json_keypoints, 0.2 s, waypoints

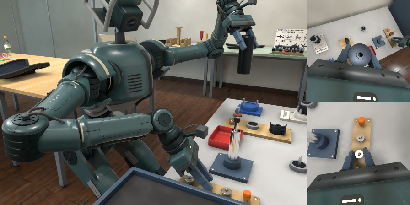R 468 -252 815, 62 15 -77, 25 -97 2, 29. L 472 182 1116, 53 -37 -76, -57 -82 0, 49. Base. Camera 610 -804 1245, -45 82 -35, 88 47 -1
{"right": {"points": [394.3, -269.6, 907.3, 462.3, -228.6, 814.1, 474.6, -275.5, 815.1]}, "left": {"points": [408.2, 225.8, 1207.5, 452.4, 153.3, 1115.9, 491.8, 210.0, 1116.1]}, "base": [0.0, 0.0, 0.000]}

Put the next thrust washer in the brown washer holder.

{"right": {"points": [394.1, -269.1, 908.0, 461.2, -225.1, 814.6, 475.2, -278.7, 815.8]}, "left": {"points": [408.1, 226.3, 1208.5, 454.9, 157.7, 1117.2, 488.0, 205.2, 1116.8]}, "base": [-0.5, 0.0, 0.000]}
